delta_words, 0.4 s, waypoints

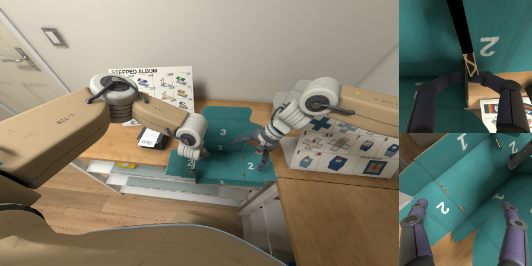R 187 477 280, -35 94 0, -69 -26 68, 126, tips 0 -75 146, 0 73 147. L -6 551 326, 8 90 43, -99 3 13, 0, tips 0 9 128, 0 -5 130. Base. Head 12 50. Camera 574, 0 77 64, 100 0 0

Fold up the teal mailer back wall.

R right 57 up 14 near 21 tipnear 19 cw 30 tipleft 24i500501500 L left 1 down 4 away 1 tipnear 1t500488493i500519487 B500500500
